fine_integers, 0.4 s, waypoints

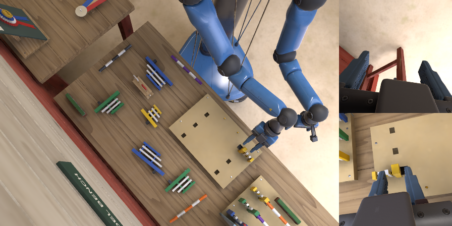R 600 88 136, 45 -45 -77, -71 -70 -1, 34. L 487 351 7, 13 1 -99, 1 100 1, 93. Base. Camera 728 -261 1506, -18 -1 -98, -5 100 0
60049,8784,13627,25203,-10592,9195,3377,48725,35065,664,199,30131,209,9329,0,0,0

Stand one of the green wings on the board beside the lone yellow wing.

58455,6839,18808,27582,-13820,9125,3977,51687,27068,6487,2875,26826,641,3966,10,1,1
